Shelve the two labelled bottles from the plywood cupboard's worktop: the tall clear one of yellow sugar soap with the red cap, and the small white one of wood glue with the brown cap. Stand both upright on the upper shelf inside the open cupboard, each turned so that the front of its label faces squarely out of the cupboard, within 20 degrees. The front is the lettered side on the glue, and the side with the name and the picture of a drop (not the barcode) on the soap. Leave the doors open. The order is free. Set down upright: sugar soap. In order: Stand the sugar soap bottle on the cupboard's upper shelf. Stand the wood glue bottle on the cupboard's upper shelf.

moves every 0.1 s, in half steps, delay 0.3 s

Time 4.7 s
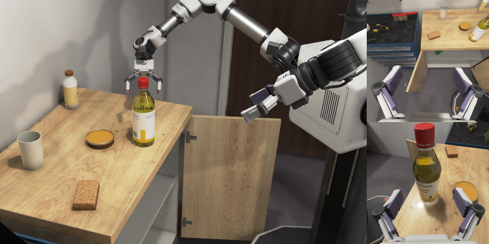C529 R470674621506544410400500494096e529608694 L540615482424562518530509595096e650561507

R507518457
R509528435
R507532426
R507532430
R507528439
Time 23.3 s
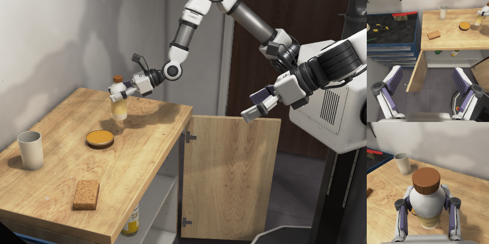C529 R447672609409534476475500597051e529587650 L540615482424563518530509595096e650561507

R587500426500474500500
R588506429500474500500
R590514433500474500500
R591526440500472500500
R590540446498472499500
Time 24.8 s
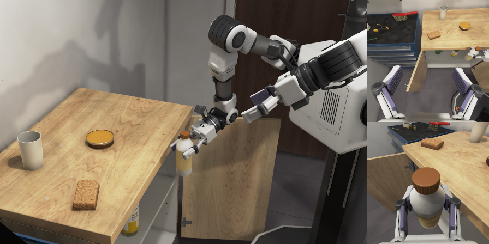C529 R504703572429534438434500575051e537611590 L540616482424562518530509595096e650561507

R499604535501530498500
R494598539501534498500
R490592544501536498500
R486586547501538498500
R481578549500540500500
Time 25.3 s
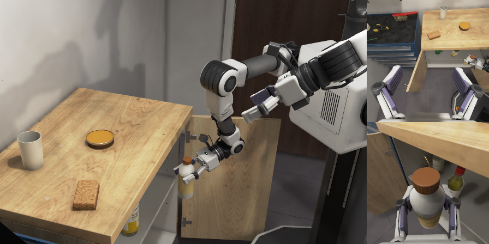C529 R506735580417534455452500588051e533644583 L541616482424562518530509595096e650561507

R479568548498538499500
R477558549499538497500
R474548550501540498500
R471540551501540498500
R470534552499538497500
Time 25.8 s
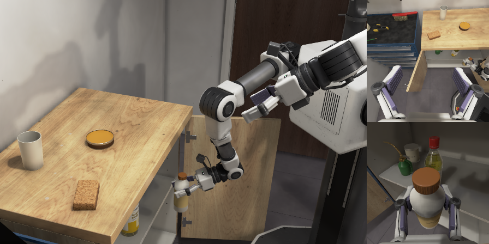C529 R502759591407533485484500599051e533666584 L541615482424562518530509595096e650561507

R469528551498538499500
R469522551498538499500
R466518552498538499500
R466516552498538499500
R466512552498538499500
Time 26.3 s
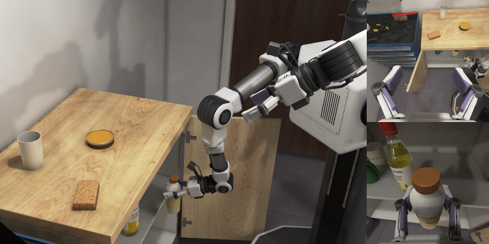C529 R494771605408534519520500598051e532675589 L541615482424562518530509595096e650561507

R463510553498538499500
R463508553498538499500
R463508553500538500500
R466508552500538500500
R464510551498538499500
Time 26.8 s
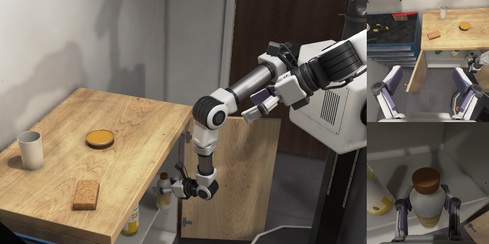C529 R484776620420534550553500585051e528679596 L541615482424562518530509595096e650561507

R468512549498534499500
R469512545500530500500
R477514533499522502500
R488516521497514501500
R495512511
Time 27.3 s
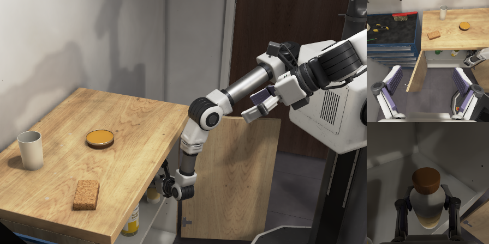C529 R474779634443534575579499561051e525685605 L540615482424562518530509595096e650561507

R498506504
hold
R502500501500500500500
hold
hold
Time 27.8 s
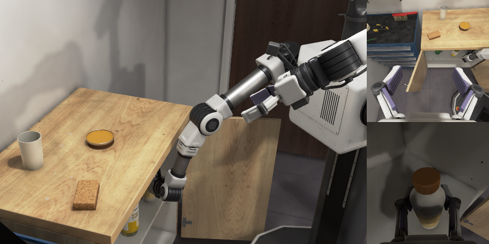C529 R471783639452534581586500551051e527693610 L540615482424562518530509595096e650561507

R502500501500500500540
R502500501500500500540
R502500501500500500540
R502498501500500500523
hold
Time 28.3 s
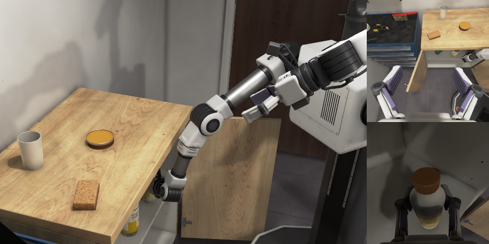C529 R471783639452534581586500551052e527694610 L541615482424562518530509595096e650561507

hold
hold
R505496494
R513496482
R526494459
R541492438
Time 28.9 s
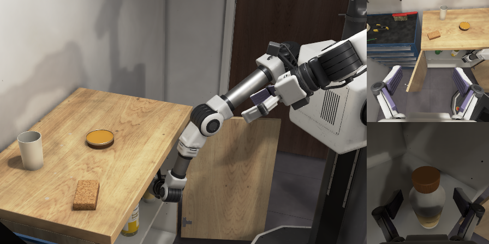C529 R471784639453534581586500551096e527694610 L541615482424562518530509595096e650561507

R557488428
R568484433
R581474452
R587468476
R567474490
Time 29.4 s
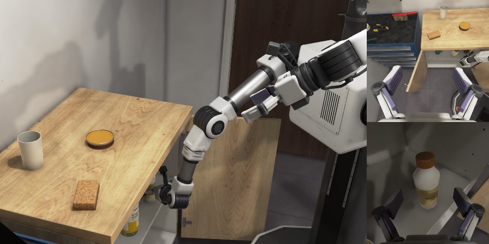C529 R479782626452534581586500551096e531691602 L541615482424562518530509595096e650561507

R540484495
R519494498
hold
hold
R499498502
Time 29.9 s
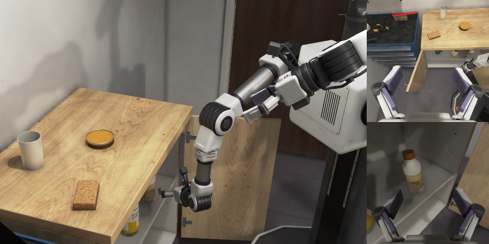C529 R497776619452534581586500551096e534681590 L541615482424562518530509595096e650561507

hold
hold
hold
R500500504
hold
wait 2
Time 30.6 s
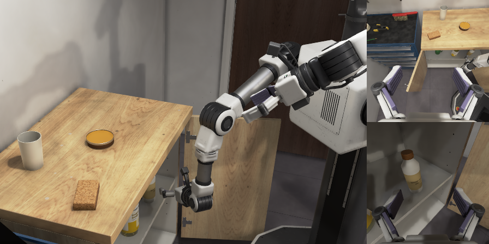C529 R498776618453534581586500551096e534681589 L541615482424562518530509595096e650561507

hold
hold
hold
hold
hold
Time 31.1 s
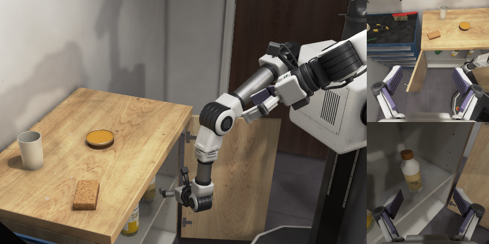C529 R498776619453534581586500551096e534681590 L541615482424562518530509595096e650561507

hold
hold
hold
hold
hold
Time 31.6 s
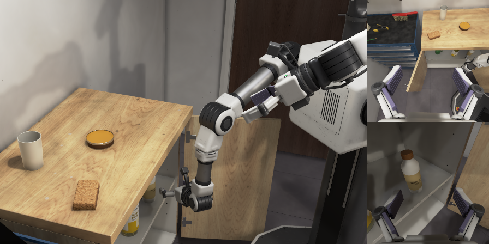C529 R498776619453534581586500551096e534681590 L541615482424562518530509595096e650561507

done
